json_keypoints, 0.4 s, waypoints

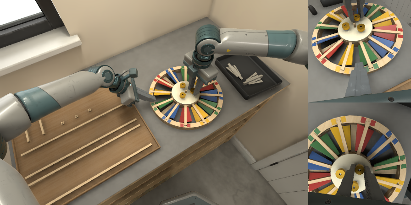R 621 -137 922, 0 0 -100, -96 -29 0, 24. L 639 43 904, -3 -62 -79, -100 5 0, 0. Base. Camera 248 128 1549, 50 -12 -86, -28 -96 -3
{"right": {"points": [620.1, -136.7, 1041.8, 641.8, -130.6, 921.8, 599.3, -143.5, 921.7]}, "left": {"points": [642.6, 117.1, 998.2, 629.5, 43.5, 903.8, 649.5, 42.6, 903.9]}, "base": [0.0, 0.0, 0.000]}

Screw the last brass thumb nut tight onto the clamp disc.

{"right": {"points": [620.7, -136.1, 1041.0, 628.6, -143.0, 921.0, 613.2, -129.7, 921.0]}, "left": {"points": [642.3, 116.6, 995.0, 628.8, 43.5, 900.3, 648.8, 42.5, 900.3]}}
